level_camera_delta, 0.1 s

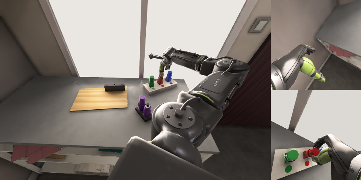R 194 447 690, 1 100 1, 19 -1 98, 25, tips 14 27 124, 24 66 125, 7 67 125, -10 43 56, -22 42 51. L -548 340 73, 0 100 0, 89 0 -46, 96, tips 15 12 123, 21 -106 124, 4 -106 125, -13 -107 122, -28 -104 102. Base. Head -63 41. Camera 571, 0 66 75, 100 0 0

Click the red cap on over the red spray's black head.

R500500501500500500485t501520494i498489497m500491497r500500500l501499500 L500500500 B500500500 E500500
